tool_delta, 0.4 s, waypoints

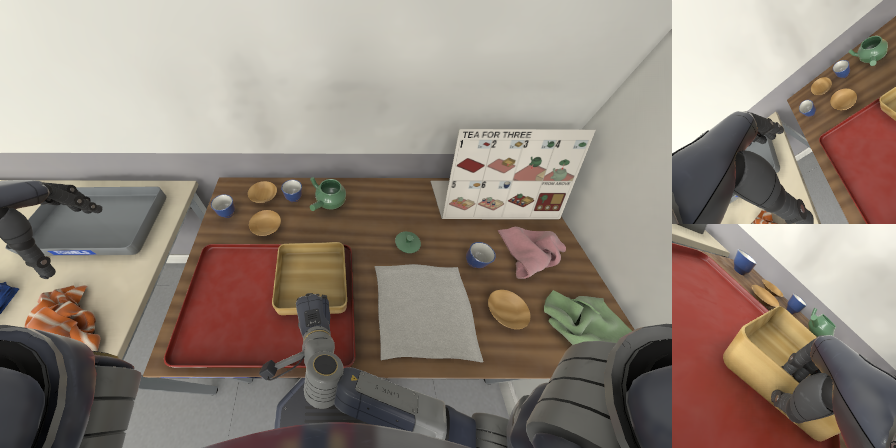R -77 689 205, -8 94 32, -20 -33 92, 1, tips 16 38 124, 21 56 125, 3 53 125, -12 51 121, -27 57 109. L -417 335 215, 0 100 0, 0 0 -100, 96, tips 15 12 123, 21 -106 124, 4 -106 125, -13 -107 122, -28 -104 102. Base. Head 0 54. Camera 730, 0 81 58, 100 0 0

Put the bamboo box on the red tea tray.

R500500501500500500529t499482500i500517500m501516500r500517500l499517501 L500500500 B500500500
